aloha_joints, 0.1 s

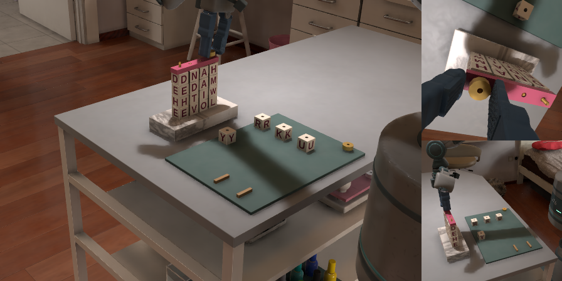R joints 2 60 59 11 63 -18, 734 3 184, -2 18 -98, -18 97 18, 33. Torso joints 220. Base. Camera -387 827 679, 70 -53 -47, -59 -81 2
[0.042, 1.052, 1.033, 0.192, 1.099, -0.315, 0.37, 0.220, 0.000, 0.000, 0.000]

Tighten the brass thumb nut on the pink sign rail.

[0.031, 1.109, 0.918, 0.134, 1.249, -0.795, 0.37, 0.220, 0.000, 0.000, 0.000]
